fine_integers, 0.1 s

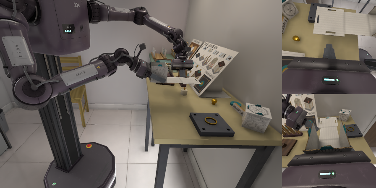R 543 80 1061, 84 34 -42, 38 -93 0, 77. L 640 200 1012, 25 -62 -74, -93 -37 0, 0. Base. Camera 674 -575 1299, -30 84 -45, 94 35 3
54261,8008,106058,-24441,-4779,-15564,7659,63968,19950,101228,21576,-14603,8297,0,0,0,0

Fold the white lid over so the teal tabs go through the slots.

54269,8034,105994,-24445,-4783,-15566,7543,64115,19490,101243,21587,-14595,8285,293,-6,-2,-2
